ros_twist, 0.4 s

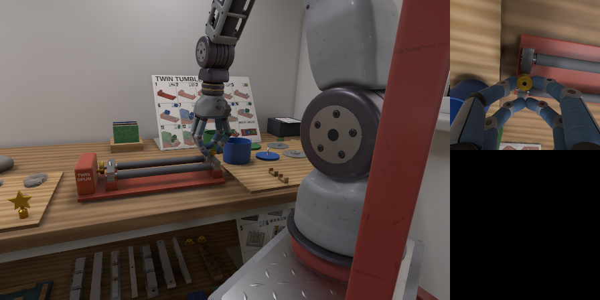R 692 -120 80, 7 -1 -100, 35 94 2, 18, tips 18 -17 146, 18 17 147, -18 6 143, -18 -6 143. Base. Camera 205 420 290, 60 -75 -28, -78 -63 3

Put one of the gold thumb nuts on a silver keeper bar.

twist: {linear: {x: -0.026, y: -0.023, z: 0.000}, angular: {x: -0.01, y: 0.01, z: -2.05}}
gripper: {position: 0.003}
thumb: {thumb_x: 0.000, thumb_y: 0.000, thumb_z: 0.000}
index: {index_x: 0.000, index_y: 0.003, index_z: 0.001}
middle: {middle_x: 0.000, middle_y: 0.002, middle_z: 0.001}
ring: {ring_x: 0.000, ring_y: -0.003, ring_z: 0.001}
cmd_vel: {linear: {x: 0.000, y: 0.000}, angular: {z: 0.000}}
